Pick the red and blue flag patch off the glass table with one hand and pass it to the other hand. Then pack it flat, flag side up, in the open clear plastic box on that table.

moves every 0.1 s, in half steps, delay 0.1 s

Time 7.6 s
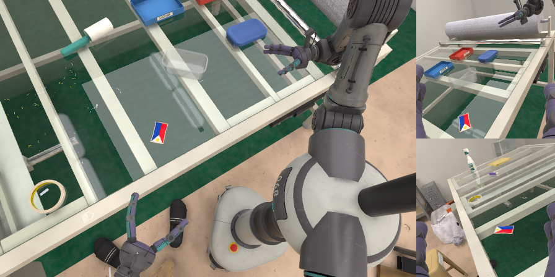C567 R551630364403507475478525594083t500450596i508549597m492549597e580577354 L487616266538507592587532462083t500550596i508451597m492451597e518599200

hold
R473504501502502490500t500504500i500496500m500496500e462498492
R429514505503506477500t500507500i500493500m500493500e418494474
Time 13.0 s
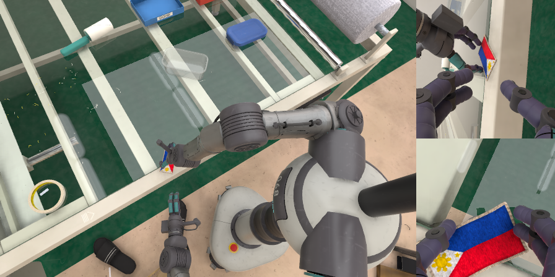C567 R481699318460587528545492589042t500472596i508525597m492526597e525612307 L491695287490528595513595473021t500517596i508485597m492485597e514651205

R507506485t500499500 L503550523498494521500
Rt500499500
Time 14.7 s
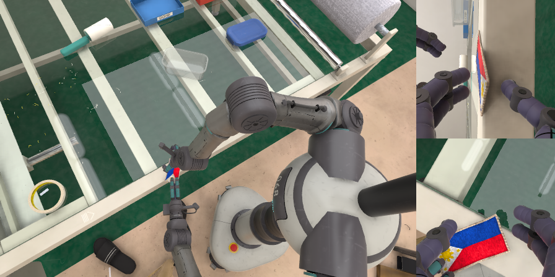C567 R484689314459587526541493591041t500473596i508525597m492524596e527604314 L489702298489514598501599486023t500517596i508483597m492483597e517662218

R500500500
hold
L499498501t500496500i500503500m500503500
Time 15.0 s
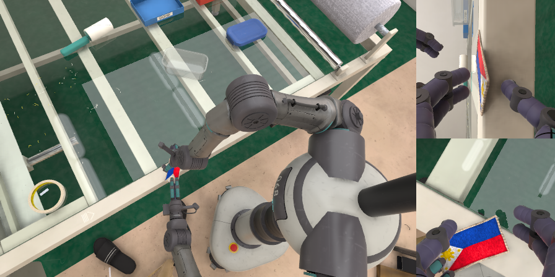C567 R484688314459587526541493591041t500473596i508525597m492525596e527603315 L489702298489514598502599486023t500517596i508483597m492483597e517662218

L499498504t500495500i500505500m500505500
L499500504t500495500i500505500m500505500
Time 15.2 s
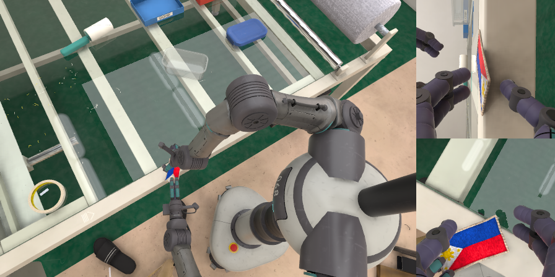C567 R484688314459587526541493591041t500473596i508525597m492525596e527603315 L489702298489514598502599486020t500515596i508484597m492484597e516662218

Lt500495500i500505500m500505500
Lt500495500i500505500m500505500
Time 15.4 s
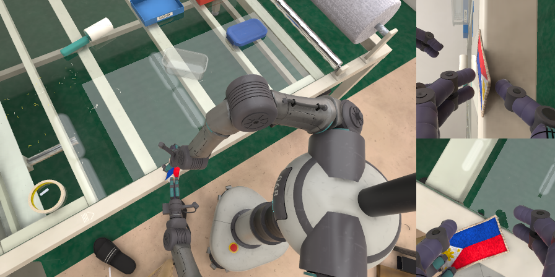C567 R484688314459587526541493591041t500473596i508525597m492525596e527603315 L489702299489514598502599486014t500512596i508488597m492488597e516662219

Lt500495500i500505500m500505500
Lt500495500i500505500m500505500
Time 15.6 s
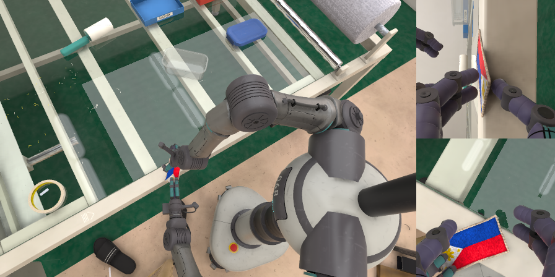C567 R484688314459587526541493591041t500473596i508525597m492525596e527603315 L489702299489514598502599486008t500509596i508490597m492490597e516662219

Lt500495500i500505500m500505500
Lt500495500i500505500m500505500
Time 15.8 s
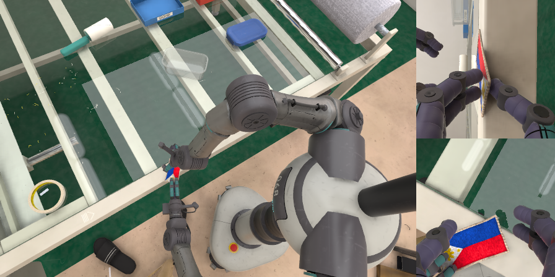C567 R484688314459587526541493591041t500473596i508525597m492525596e527603315 L489702299489514598502599486002t500506596i508493597m492493597e516662219

Lt500498499i500501499m500501499
Lt500495497i500504498m500504498
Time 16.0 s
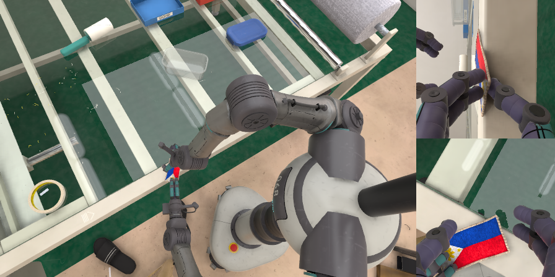C567 R484688314459587526541493591041t500473596i508525597m492525596e527603315 L489702299489514598502599486000t500505597i508494597m492494598e516662219

Lt500491495i500506497m500507497
Lt500492496i500506497
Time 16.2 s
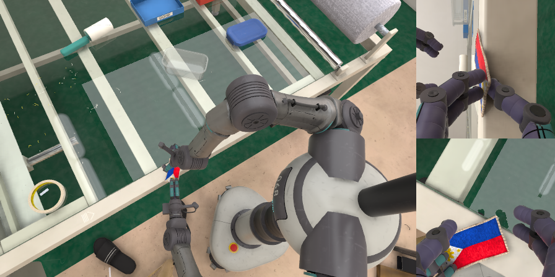C567 R484688314459587526541493591041t500473596i508525597m492525596e527603315 L489702299489514598502599486000t500504596i508495597m492494597e516662219

R504484507493502499500t500504500i500496500m500497500 L501486504506504494500i500506497m500507497
R510458521479506498500t500505500i500495500m500495500 L503462514516506487500
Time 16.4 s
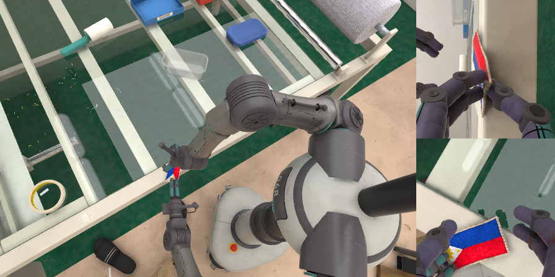C567 R484688314459588525541493591041t500473596i508525597m492525596e527603315 L489702299489514598502599486000t500504596i508495596m492495597e516662219

R517440531467508498500t500505500i500495500 L505446523523508483500
R521436536463508497500t500505500i500495500m500495500 L508442528526510481500
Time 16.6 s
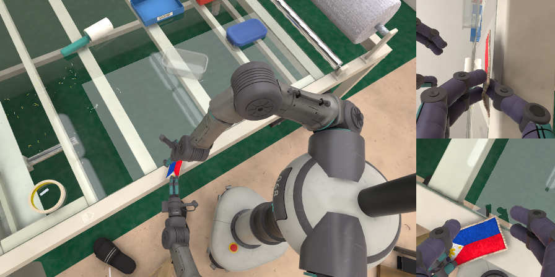C567 R485683316460590518543501590034t500476596i508522597m492522596e529599319 L489697301492507599507600493000t500504596i508495596m492495597e516661219

R519438537463506497500t500502500i500498500m500499500 L507442530524510479500
R521440538465506498500t500507499i500495499m500495500 L507444533524510479500
